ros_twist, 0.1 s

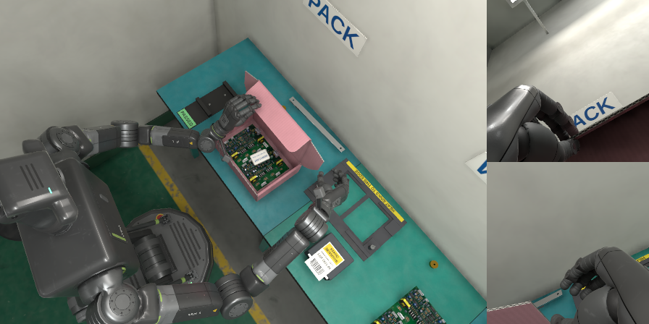R 704 -155 234, 34 78 -52, 92 -40 0, 32, tips 15 23 124, 21 70 126, 4 70 125, -12 71 122, -28 73 109. L 612 158 259, 100 1 6, 6 1 -100, 0, tips 15 -41 124, 21 -55 125, 4 -57 126, -13 -56 123, -27 -57 109. Base. Camera 288 -314 1244, 18 30 -94, 88 -47 1

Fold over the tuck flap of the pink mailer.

right_twist: {linear: {x: 0.000, y: 0.000, z: 0.000}, angular: {x: 0.00, y: 0.00, z: 0.00}}
right_gripper: {position: 0.032}
right_thumb: {thumb_x: 0.000, thumb_y: 0.000, thumb_z: 0.000}
right_index: {index_x: 0.000, index_y: 0.000, index_z: 0.000}
right_middle: {middle_x: 0.000, middle_y: 0.000, middle_z: 0.000}
right_ring: {ring_x: 0.000, ring_y: 0.000, ring_z: 0.000}
right_little: {little_x: 0.000, little_y: 0.000, little_z: 0.000}
left_twist: {linear: {x: 0.000, y: 0.000, z: 0.000}, angular: {x: 0.00, y: 0.00, z: 0.00}}
left_gripper: {position: 0.000}
left_thumb: {thumb_x: 0.000, thumb_y: 0.000, thumb_z: 0.000}
left_index: {index_x: 0.000, index_y: 0.000, index_z: 0.000}
left_middle: {middle_x: 0.000, middle_y: 0.000, middle_z: 0.000}
left_ring: {ring_x: 0.000, ring_y: 0.000, ring_z: 0.000}
left_little: {little_x: 0.000, little_y: 0.000, little_z: 0.000}
cmd_vel: {linear: {x: 0.000, y: 0.000}, angular: {z: 0.00}}
